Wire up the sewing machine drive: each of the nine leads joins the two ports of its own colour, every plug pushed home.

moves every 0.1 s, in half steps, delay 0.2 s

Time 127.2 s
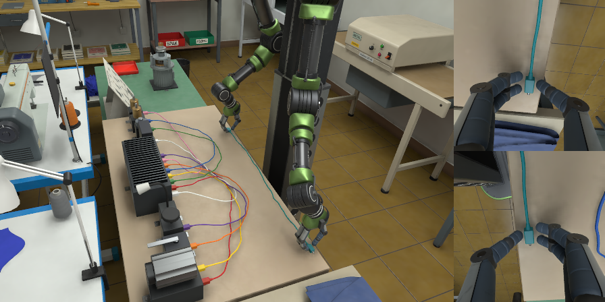C535 R513734633494600506409497458019t500482646i512518647m488518647e560625654 L580735447500600491594503534020t500519645i512482647m488482646e572636521

R499504502t500506500i500495500m500494500 Lt500495500i500505500m500505500
Rt500500499i500495500m500499500 Lt500500501i500505500m500501500
Ri500494500m500500499 Lt500501500i500505500
Rt500505498i500497499m500495498 L497504501i500506500
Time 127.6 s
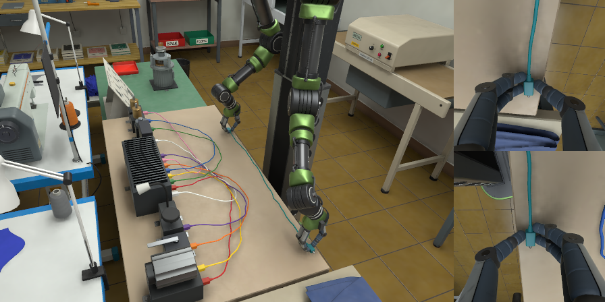C535 R513735634495600506409498458011t500486646i512513647m488515648e559625654 L581736447500600491594503534012t500515646i512487647m488485647e571636520

Rt500511497i500496498m500492497 Lt500495499i500502499m500504499
R502502501t500514495i500495497m500490497 L499502502t500490497i500504498m500507498
R500498500i500493497 L501498503t500487495i500506497m500509497
R500490500i500492497 L499490502i500508497
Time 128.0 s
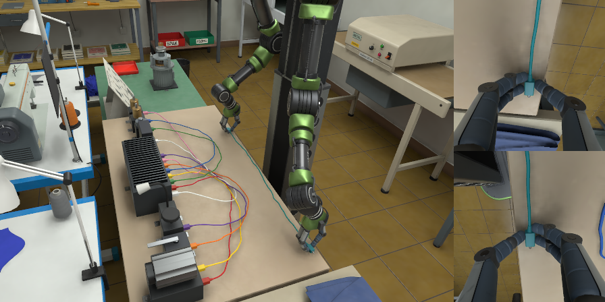C535 R513736634495600506409497458009t500487645i512512646m488514647e559625654 L580736447500600491594503534011t500515646i512489647m488486647e571636520

R497478501m500489496 L499478502
R499468502 L500468500
R499462502 L501462503
R501468503 L501466503
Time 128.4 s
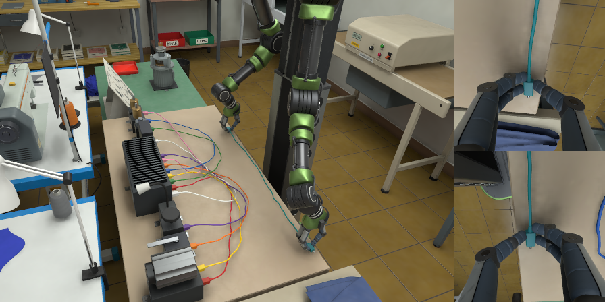C535 R513734633494600506409497458008t500488645i512512646m488515647e560625654 L580734447500600491594503534009t500513645i512489647m488486647e572636521

hold
hold
R500496500
hold
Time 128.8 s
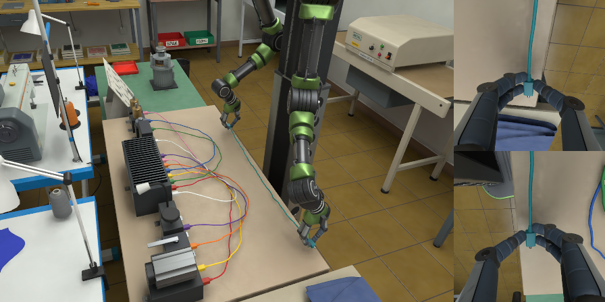C535 R513729634494600506409497458008t500488645i512512646m488515647e562623655 L581729447500600491594503534009t500513645i512489647m488486647e572636524

hold
hold
hold
hold
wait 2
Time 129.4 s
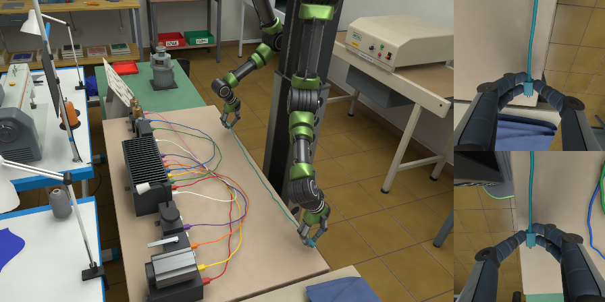C535 R513729633494600506409497458008t500488645i512512646m488515647e562623655 L581729447500600491594503534009t500513645i512489647m488486647e572636524

R491496495500494500500t500516493i500488495m500485494 L487496506501506498500t500485493i500512495m500514495
R480492484499488502500t500520490i500484493m500482492 L470494512500514500500t500480491i500516493m500517493
R459482466497474501500t500521490m500481492 L440488525502528501500t500480490
R440474448496460500500t500520490 L410480535503542503500
R420464428494446500500 L379474545503556503500
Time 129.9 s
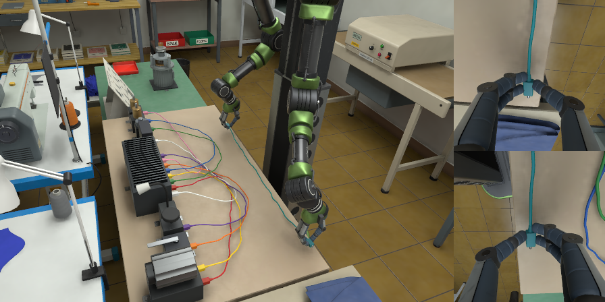C535 R511728632494600506411497455007t500489645i512512646m488515647e561623657 L578729448500600491595503530008t500512644i512489647m488486647e572637525

R408458415494436500500 L359470552502568505500
R399458405494430500500 L345470555504574506500
R396460402493428502500 L340472558504576506500
R396468402493428502500 L337478559504576506500
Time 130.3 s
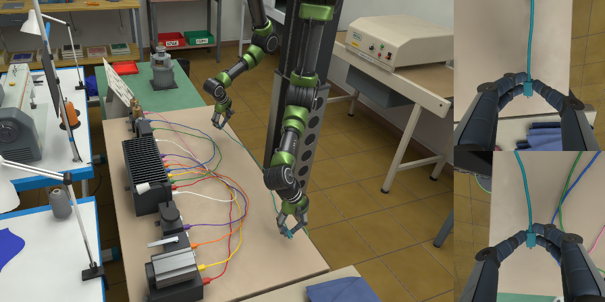C535 R499723621493600501427495432007t500489645i512512646m488515647e551627659 L560725455496600494600504501008t500512644i512489647m488486647e572637532

R396476402495428502500 L337484559504576506500
R393486403495428502500 L339490560506576507500
R393492403495428502500 L337496559506578507500
R393496403493428502500 L337498559506578507500
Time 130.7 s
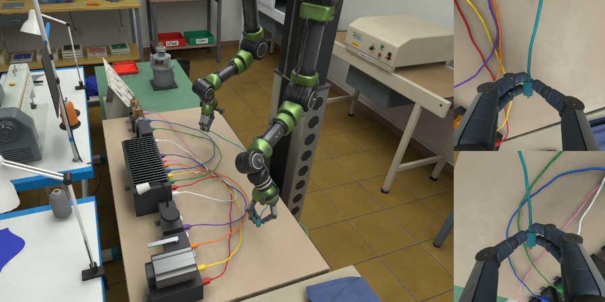C535 R482718605493600494459492409007t500489645i512512646m488515647e538633652 L534722464493600498592506461008t500512644i512489647m488486647e573637536

R395498403493428502500 L335500560506578507500
R395500403493428502500 L335500560505576508500
R397502404493428502500 L337502559505576508500
R403508411495432502500 L349508555504570506500
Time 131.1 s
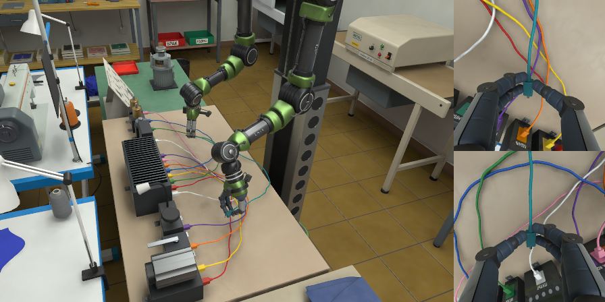C535 R466718590496599489497488401007t500489645i512512646m488515647e526637641 L509722473491599505568510428008t500512644i512489647m488486647e568637533

R414516421495440502500 L367516549504564506500
R434520441497454501500 L398522539502548505500
R457522461497470501500 L431522525502532505500
R478514479497484501500 L464514516501518503500
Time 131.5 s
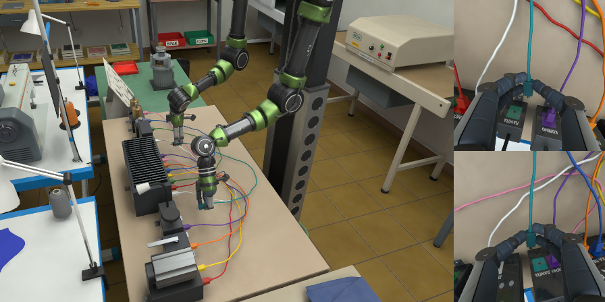C535 R451720576500599485532486406007t500489645i512512646m488515647e515637629 L486723481491599510537513408008t500512644i512489647m488486647e558636529

hold
hold
R502500501
L500500500
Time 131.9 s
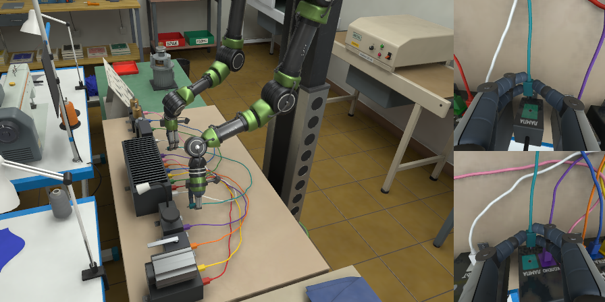C535 R446722572502599484541485410007t500489645i512512646m488515647e510637624 L479726484491599512526514405008t500512644i512489647m488486647e552634527

hold
hold
R496500499502498501500 L496500499
R490502498504498501500 L491502495499498502500
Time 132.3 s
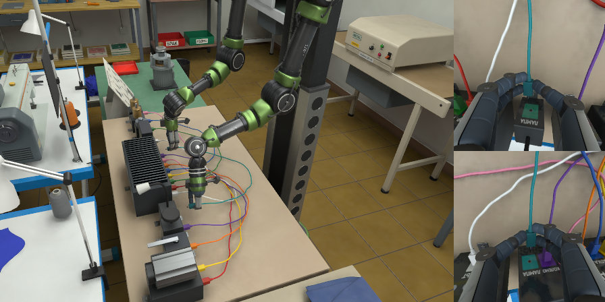C535 R446722572502599484541485410007t500489645i512512646m488515647e510637624 L479726484491599512526514405008t500512644i512489647m488486647e552634527

R475504493505498504500 L479504488497498501500
R464508489507500505500 L468508484496496500500
R461508485507500505500 L464508482
R466506489507500505500 L467506486
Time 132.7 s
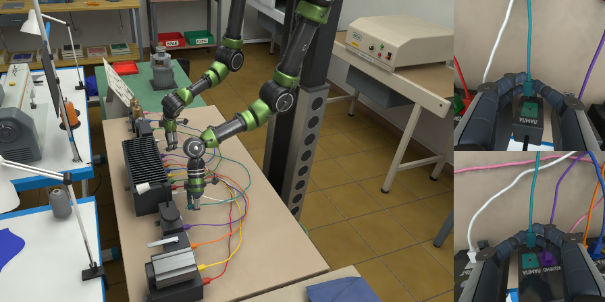C535 R444723571501599486542487410007t500489645i512512646m488515647e509636623 L477727482491599511527514405008t500512644i512489647m488486647e550634526

R474504490 L474502488497498501500
R481500495 L481500493
R485498494 L487498495
R486498497 L487498495
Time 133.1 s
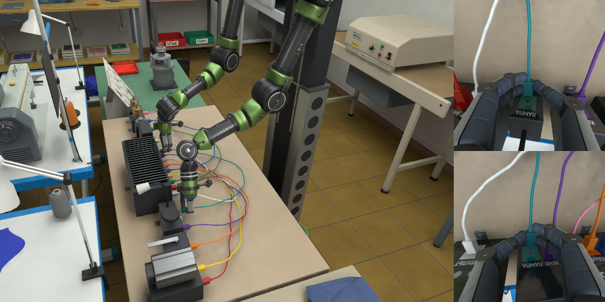C535 R438724569499599489542491410007t500489645i512512646m488515647e504635618 L471728480491599510528512405008t500512644i512489647m488486647e543631523

R485498494 L485498494
R483498494 L483498494
R476498491 L476498491
R466498487 L466496487
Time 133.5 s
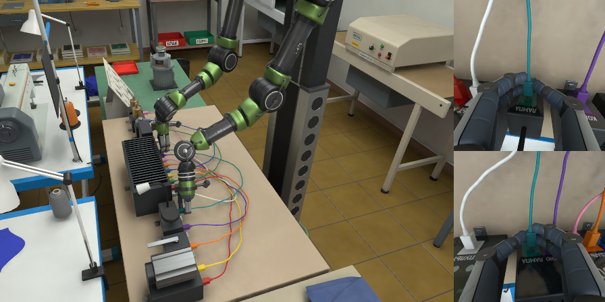C535 R436724568499599489542491410007t500489645i512512646m488515647e501634616 L470728479490599510529512405008t500512644i512489647m488485647e540630522

R461500485 L457496484
R455498483 L455498483
R459500485 L453496483
hold
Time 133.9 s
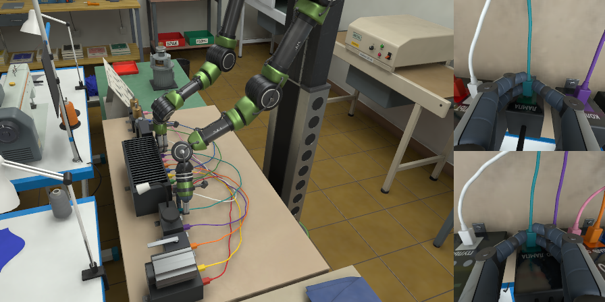C535 R434724568499599490542491410007t500489644i512512646m488515647e498633613 L468728478491599510529512405008t500511644i512489647m488485647e535628520

R473500488 L471496491
R486500493 L486498497
R499500497 L498498499
R508500501 L507498503
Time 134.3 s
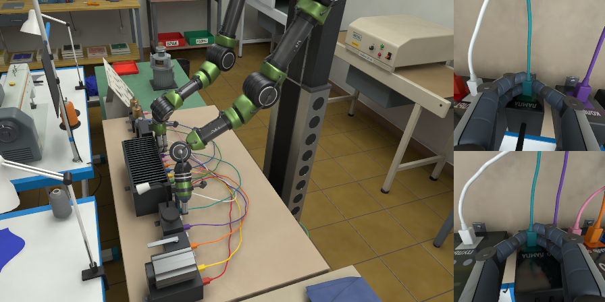C535 R434724568500600490543491410007t500490644i512513646m488516647e496632611 L467728478492599510528512405008t500511644i512488647m488485647e532625518

R507500503 L509498505
R506500502
hold
R504500501
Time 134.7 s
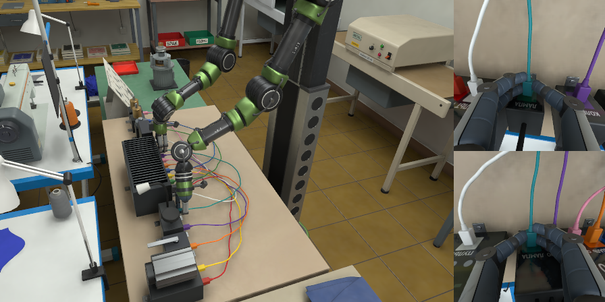C535 R434724568499599489542491410007t500489644i512513646m488515647e499634614 L468728478491599510528512405008t500511644i512489647m488485647e537629521

hold
hold
R502498501t500517492i500486494m500483493 L501498503t500484493i500514494m500517493
R501496498t500507496i500494497m500491496 L499496502t500494497i500506497m500509496
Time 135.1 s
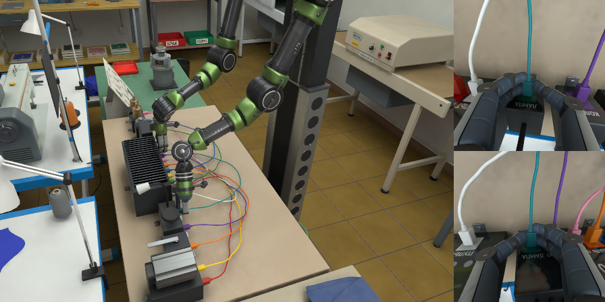C535 R435724568498599489542491410007t500489644i512512646m488515647e500634615 L468728478490599509529512405008t500511644i512489647m488485647e538629521

R501492498t500495500i500503500m500500499 L499494502t500504501i500496499m500500499
R501488498t500492501i500506500m500503499 L501488503t500508502i500493500m500497500
R506478502t500492502i500507501m500503500 L505478504t500508501i500492500m500497499
R515468506t500494501m500503500 L514468507t500506501m500497500
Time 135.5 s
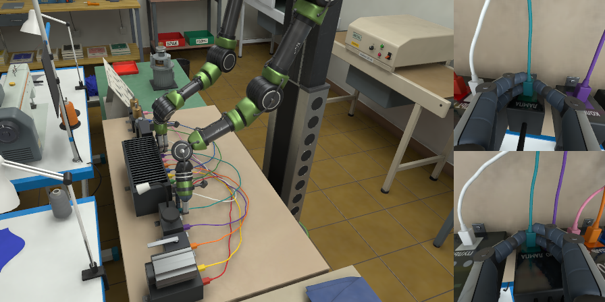C535 R435723568498599489542491410012t500486644i512514646m488516647e500634615 L468727478490599509529512405012t500514644i512487646m488484647e538629521

R537456516t500498500i500502500m500501500 L537452514t500502500i500498500m500499499
R565448526t500496500i500504500m500504500 L566440524t500504500i500496500m500495500
R599446539t500489500i500511500m500512500 L602434536t500512500i500488500m500487500
R626450547t500481500i500519500m500520500 L626436545t500520500i500480500m500480500
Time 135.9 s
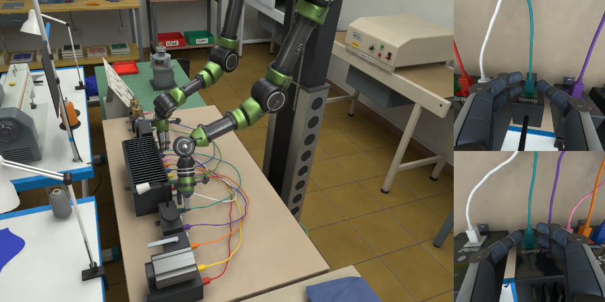C535 R437719569498599489542491410022t500480645i512519647m488519647e503635617 L470722480490599509529512405023t500521645i512481646m488481646e542631523

R632458551t500482500i500518500m500518500 L635442550t500517500i500482500m500482500
R625464549m500512500 L627448547m500489500
R597474538 L599460537
R569482528 L569472526
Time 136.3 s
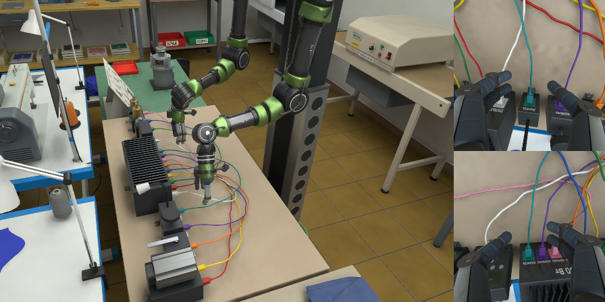C535 R456711575498599489542491410059t500461646i512537647m488537647e516637630 L489713486490599509529512405060t500539646i512462646m488462647e563637532

R539490515 L537484514t500501500
L519494507
R507498503
hold
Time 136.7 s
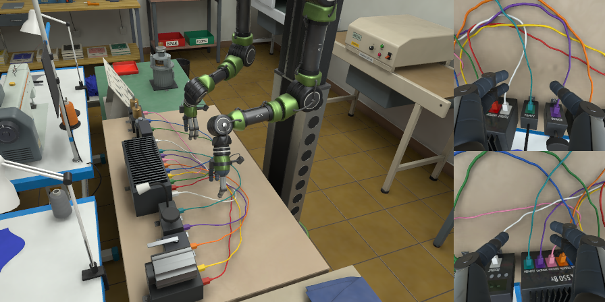C535 R466708579498599489542491410065t500458646i512540647m488541647e523637639 L499708490490599509529512405065t500542646i512459646m488460647e576637538

L504498501
hold
hold
hold
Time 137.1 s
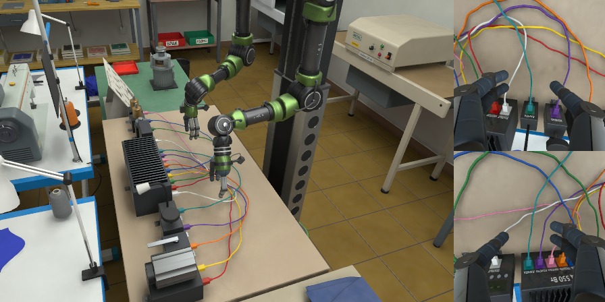C535 R467708580498599489542491410065t500458646i512541647m488541647e523637640 L500708490490599509529512405066t500542646i512459646m488460647e577637539

hold
hold
hold
hold
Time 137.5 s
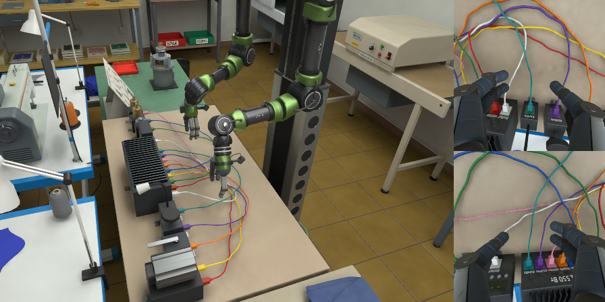C535 R467708580498599489542491410065t500458646i512541647m488541647e523637640 L500708490490599509529512405066t500542646i512459646m488460647e577637539

hold
hold
hold
hold
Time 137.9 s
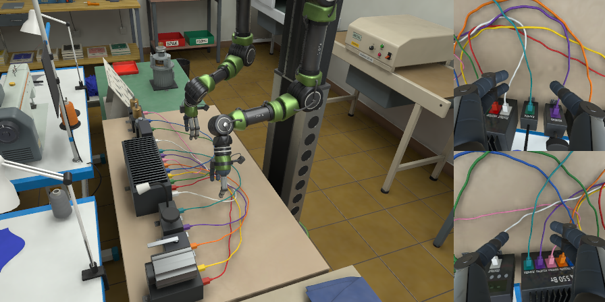C535 R467708580498599489542491410065t500458646i512541647m488541647e523637640 L500708490490599509529512405066t500542646i512459646m488460647e577637539

done
